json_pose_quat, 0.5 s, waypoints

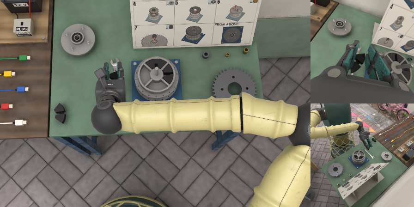R 615 216 132, 71 29 -64, 36 -93 -1, 27. Camera 310 -22 1115, 25 8 -97, 31 -95 0
{"arm": {"position": [0.615, 0.216, 0.132], "rotation": [0.084, -0.891, -0.164, -0.415], "gripper": 0.027}}

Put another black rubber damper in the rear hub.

{"arm": {"position": [0.618, 0.135, 0.171], "rotation": [-0.057, -0.898, 0.124, -0.418], "gripper": 0.000}}
